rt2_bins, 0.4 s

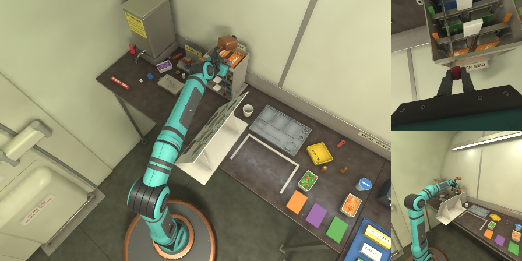R 869 43 1156, 86 -17 -49, 19 98 0, 20. Base. Camera 76 -260 2041, 39 27 -88, 46 -88 -6

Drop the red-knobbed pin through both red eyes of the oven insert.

0 128 128 121 128 128 128 255 128 128 128
